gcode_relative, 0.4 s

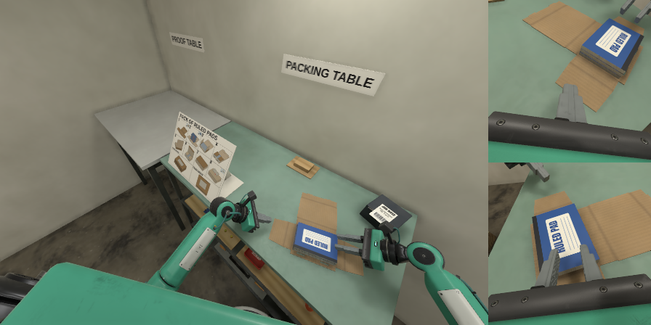R 445 -265 967, 27 77 -58, 94 -34 -1, 31. L 488 -6 949, 27 -77 -57, -94 -33 0, 0. Base. Camera 134 15 1592, 71 15 -69, 21 -98 0

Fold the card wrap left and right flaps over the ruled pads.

T1 G91 G1 X-3.6 Y-68.2 Z0.8 A-0.4 B0.1 C-14.8 S0.0
T2 G91 G1 X-0.1 Y-0.2 Z0.0
